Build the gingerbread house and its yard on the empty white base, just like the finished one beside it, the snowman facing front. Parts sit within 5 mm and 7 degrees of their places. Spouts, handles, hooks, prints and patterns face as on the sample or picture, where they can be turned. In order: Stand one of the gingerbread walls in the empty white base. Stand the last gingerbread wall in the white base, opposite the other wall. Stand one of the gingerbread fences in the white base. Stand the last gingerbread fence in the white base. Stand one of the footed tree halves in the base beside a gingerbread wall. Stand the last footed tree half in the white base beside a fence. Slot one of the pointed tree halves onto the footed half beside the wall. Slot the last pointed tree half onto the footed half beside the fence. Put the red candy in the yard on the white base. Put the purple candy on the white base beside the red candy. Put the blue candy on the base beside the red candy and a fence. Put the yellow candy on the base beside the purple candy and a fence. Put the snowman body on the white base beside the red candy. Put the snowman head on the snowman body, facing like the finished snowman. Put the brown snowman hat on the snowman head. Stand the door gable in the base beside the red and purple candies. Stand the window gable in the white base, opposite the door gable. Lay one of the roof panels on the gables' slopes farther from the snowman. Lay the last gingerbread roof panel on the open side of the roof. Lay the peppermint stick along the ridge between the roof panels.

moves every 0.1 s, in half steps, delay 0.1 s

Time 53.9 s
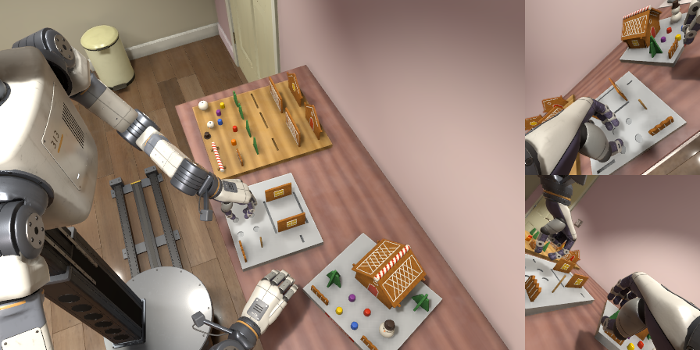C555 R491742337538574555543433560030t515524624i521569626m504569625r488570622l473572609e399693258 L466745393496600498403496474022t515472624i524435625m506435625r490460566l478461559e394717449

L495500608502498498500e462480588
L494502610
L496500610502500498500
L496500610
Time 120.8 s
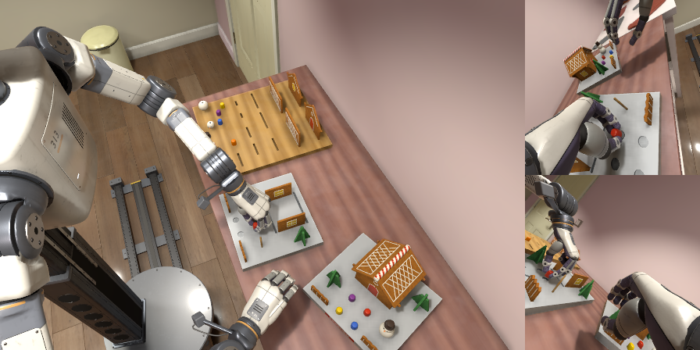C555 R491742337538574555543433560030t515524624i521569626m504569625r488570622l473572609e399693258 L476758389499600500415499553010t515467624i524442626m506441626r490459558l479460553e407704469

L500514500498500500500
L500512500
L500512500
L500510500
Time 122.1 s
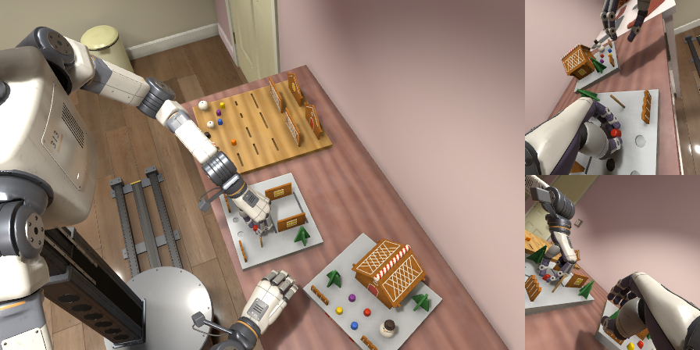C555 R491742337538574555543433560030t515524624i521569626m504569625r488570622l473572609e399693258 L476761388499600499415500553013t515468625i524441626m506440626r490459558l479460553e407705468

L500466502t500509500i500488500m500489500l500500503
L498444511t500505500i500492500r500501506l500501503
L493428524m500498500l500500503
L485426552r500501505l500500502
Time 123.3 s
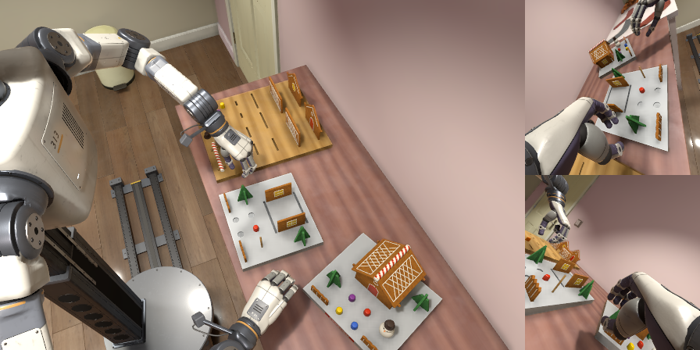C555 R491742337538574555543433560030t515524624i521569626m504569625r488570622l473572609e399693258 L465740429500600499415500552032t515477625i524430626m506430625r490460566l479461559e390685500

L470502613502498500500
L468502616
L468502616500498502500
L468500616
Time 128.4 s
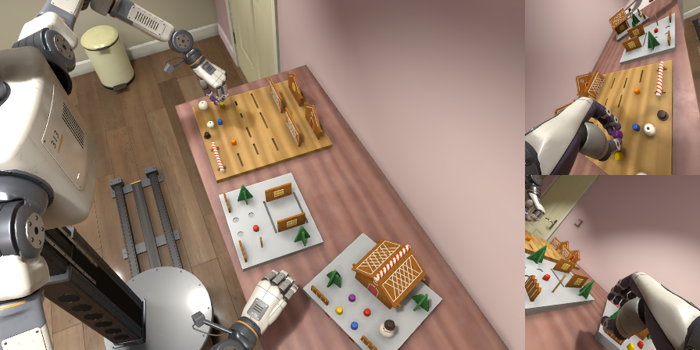C555 R491742337538574555543433560030t515524624i521569626m504569625r488570622l473572609e399693258 L444742502500600500413500549010t514469624i524444626m506445625r490458559l478459553e361642517

L532490386498496500500
L532498386498496500500t502491498l500499499
L533500388500496500500e534554495
L533498390500496500500
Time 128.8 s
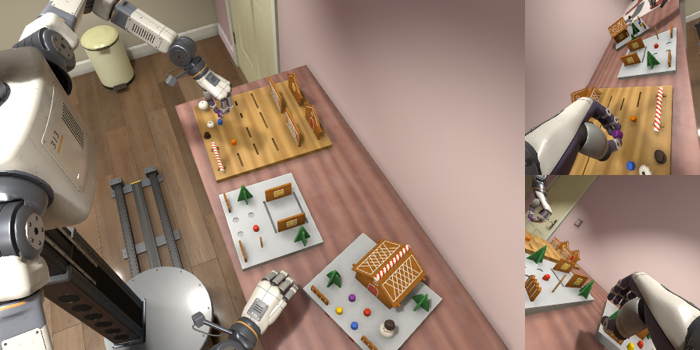C555 R491742337538574555543433560030t515524624i521569626m504569625r488570622l473572609e399693258 L450738480500600500412500547010t514469624i524444626m506445625r490458558l478459553e364647517

L532498386500496500500
L530502387500494500500
L531500389500494500500
L533500388
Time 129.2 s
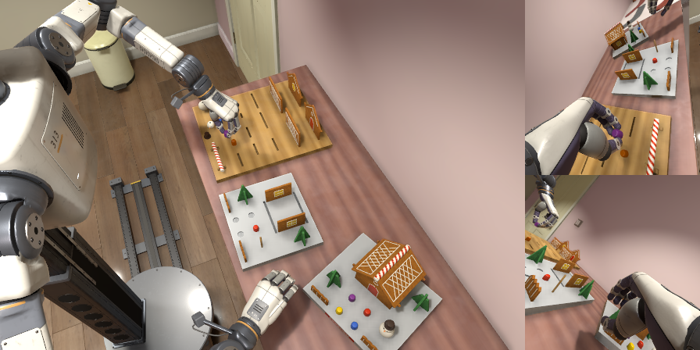C555 R491742337538574555543433560030t515524624i521569626m504569625r488570622l473572609e399693258 L457738458500600500410500544010t515469624i524443626m506445625r490458558l478459552e372661514

L532500386500496500500
L531500389500496498500
L530500387500496498500
L530500387500496500500e571574431
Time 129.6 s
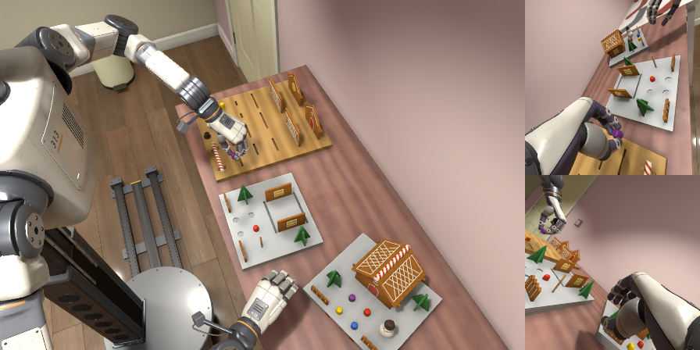C555 R491742337538574555543433560030t515524624i521569626m504569625r488570622l473572609e399693258 L463738436500600500409500542010t515469624i524443626m506445625r490458558l478459552e384679505

L531504389500496500500e571566425
L531512391500496500500
L527536400
L523558417500498500500
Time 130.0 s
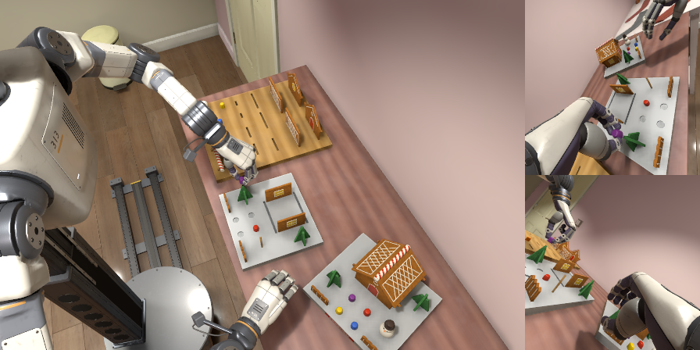C555 R491742337538574555543433560030t515524624i521569626m504569625r488570622l473572609e399693258 L470739413500600499408500539010t515469624i524443626m506445625r490458558l478459552e398694490

L512574444
L506576472
L500562492
L500544500
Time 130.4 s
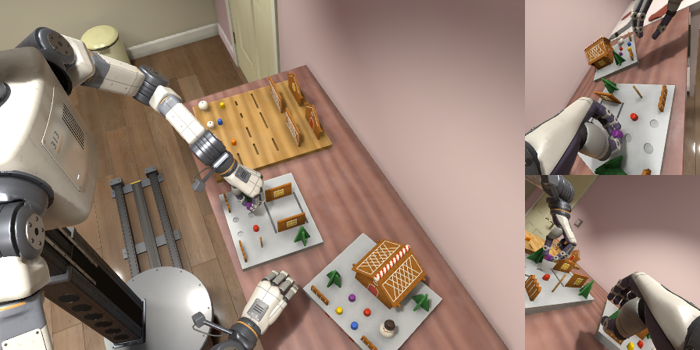C555 R491742337538574555543433560030t515524624i521569626m504569625r488570622l473572609e399693258 L473752401499600500408500538010t515469624i524443626m506445625r490458558l478459552e401702477

L500520502
L500508500
L500502500
hold
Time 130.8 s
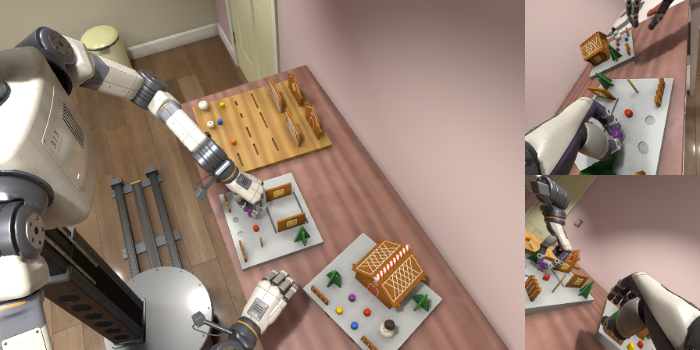C555 R491742337538574555543433560030t515524624i521569626m504569625r488570622l473572609e399693258 L473757400500600499408500538010t515469624i524443626m506445625r490458558l478459552e400704476

hold
hold
L500506500
L502512502
L500514500
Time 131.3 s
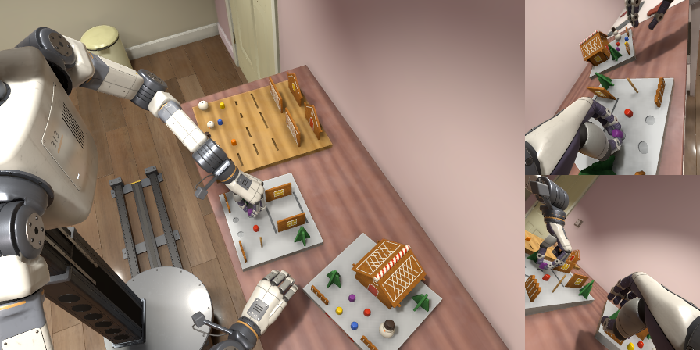C555 R491742337538574555543433560030t515524624i521569626m504569625r488570622l473572609e399693258 L473758401500600499408500538010t515469624i524443626m506445625r490458558l478459552e400704476

L500512500
L500510500
L500510500
L500506500
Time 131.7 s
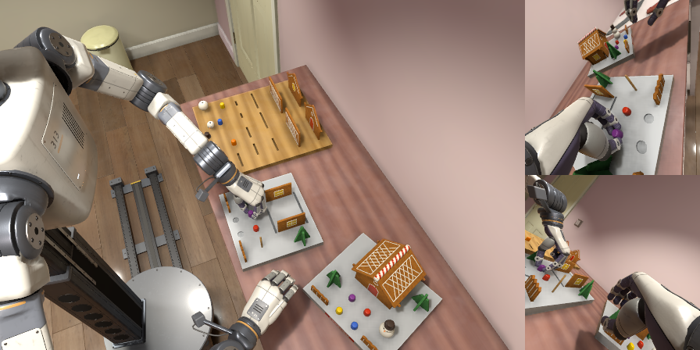C555 R491742337538574555543433560030t515524624i521569626m504569625r488570622l473572609e399693258 L473760401500600499408500538010t515469624i524443626m506445625r490458558l478459552e399704475

L500504500
hold
hold
L500502500t500496499i499503499m500501499
Lt500499500i500499500m500501500
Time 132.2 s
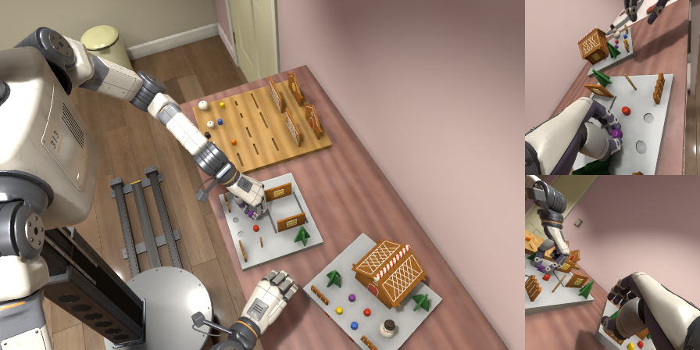C555 R491742337538574555543433560030t515524624i521569626m504569625r488570622l473572609e399693258 L473761401500600499408500538010t515469624i524444626m506445625r490458558l478459552e399705475

L500500500t500502500i500498500m500498500
L500496500t500504500i500495500m500496500
L500484500t501510500i501486500m500486500r500500502l500500501e508492507
L500468502i500486500m500485500r500500503l501501504
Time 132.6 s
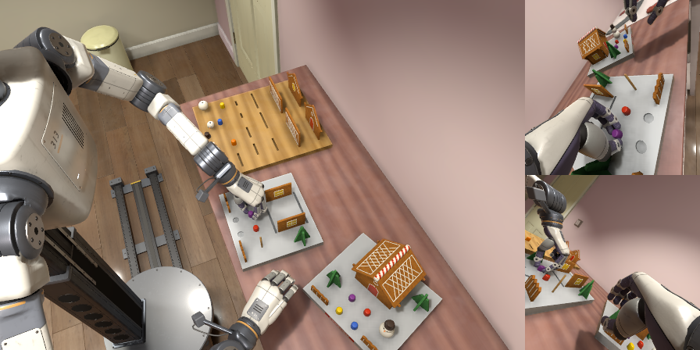C555 R491742337538574555543433560030t515524624i521569626m504569625r488570622l473572609e399693258 L473761401500600499408500538014t514471625i524441626m506443625r490458558l478459552e399705475

L499448504t501503500i499491500m500490500r500500504l500501503
L497434513t500499500r500500504l501502505
L489424533i499501500r500500502
L484428559500504500500r500500502
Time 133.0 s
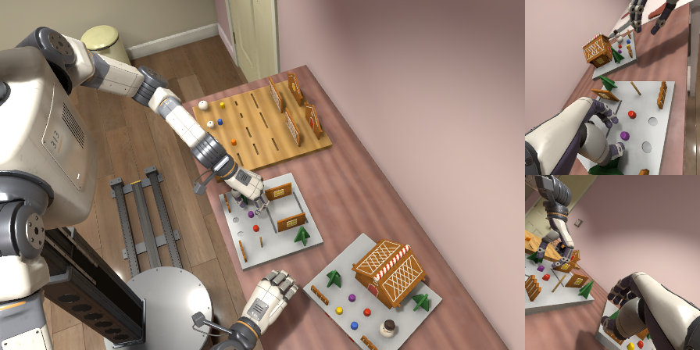C555 R491742337538574555543433560030t515524624i521569626m504569625r488570622l473572609e399693258 L473752402500600499408500538034t515478625i524429626m506429625r490458562l478460556e401702478

L476448585500506500500r500500502l500500502
L471472601500508502500
L468490607500510502500r500501501
L470496605500512500500r500501501e444422578
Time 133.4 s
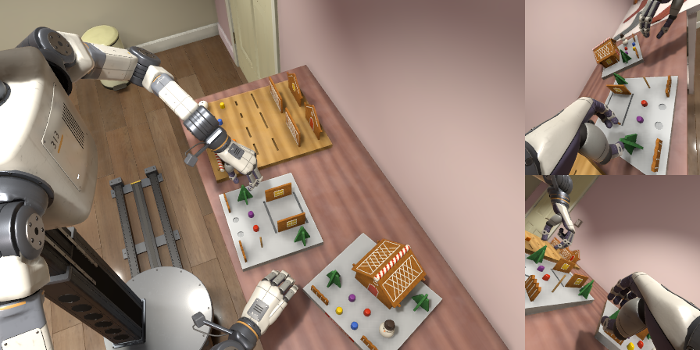C555 R491742337538574555543433560030t515524624i521569626m504569625r488570622l473572609e399693258 L469741417500600500409500541032t515477625i523430626m506429625r490458564l478461559e395692492

L468502607500512500500
L468500607500510500500r500501501
L468502607500510500500
L470500607500510500500
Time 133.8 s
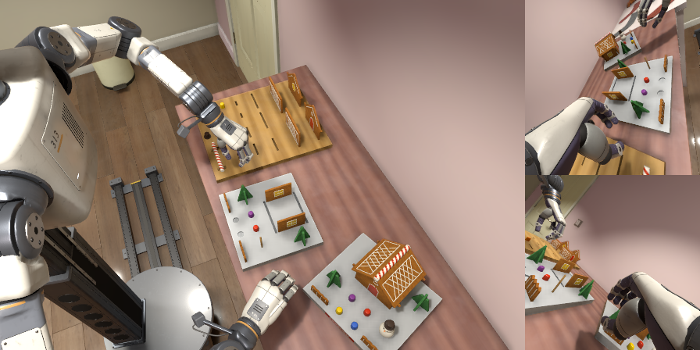C555 R491742337538574555543433560030t515524624i521569626m504569625r488570622l473572609e399693258 L462740438500600500412500548032t515477625i523430626m506429625r490459565l478461560e383676507

L468502607500510502500
L471500609500510500500
L470500607500510500500
L468500607500510500500
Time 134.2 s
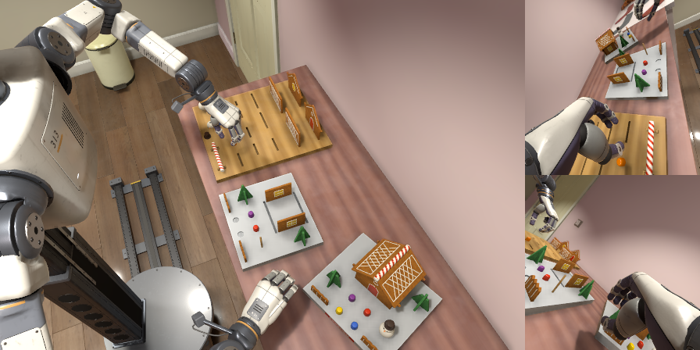C555 R491742337538574555543433560030t515524624i521569626m504569625r488570622l473572609e399693258 L456740460500600500416500554032t515477625i523430626m506429625r490460566l478461560e372660514

L468502605500512502500
L470506605500512500500
L471518603500510500500
L473534592500506500500
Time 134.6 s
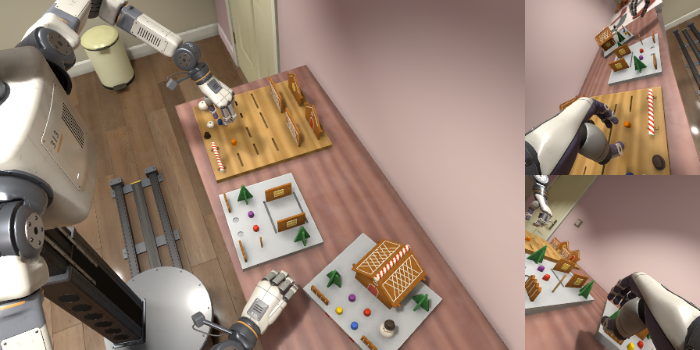C555 R491742337538574555543433560030t515524624i521569626m504569625r488570622l473572609e399693258 L449741481500600500420500560032t515477625i523430626m506429625r490460566l478461560e366649517

L480552566500504500500
L488560538
L495554513500502500500
L499538504
